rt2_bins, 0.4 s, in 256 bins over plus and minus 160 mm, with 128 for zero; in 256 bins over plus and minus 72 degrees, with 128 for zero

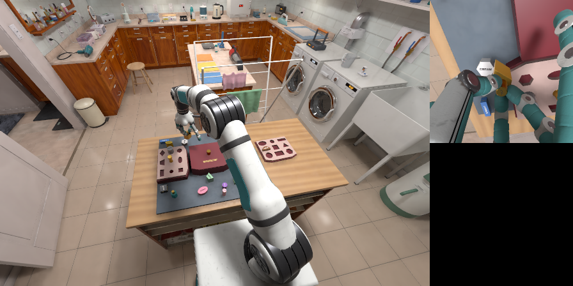R 710 204 164, 1 0 -100, -42 91 0, 9, tips 0 -13 146, 90 -29 145, 7 10 147, -7 10 146, -90 -29 145. Base. Camera 20 173 839, 64 -13 -76, -19 -98 0

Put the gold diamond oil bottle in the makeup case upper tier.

0 116 175 135 129 128 66 255 128 129 127 128 128 128 127 127 127 128 127 127 128 128 128 128 128 128
